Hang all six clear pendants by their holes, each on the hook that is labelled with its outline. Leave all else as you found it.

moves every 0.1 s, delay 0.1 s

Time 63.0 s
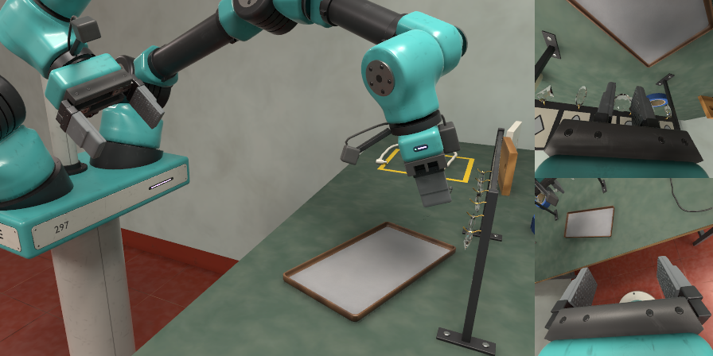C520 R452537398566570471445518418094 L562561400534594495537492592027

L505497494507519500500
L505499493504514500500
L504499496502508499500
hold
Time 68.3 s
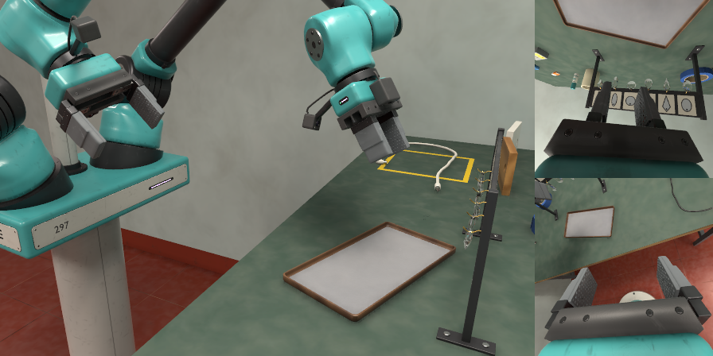C520 R452537398566570471445518418094 L545547409539582458573500569038

done
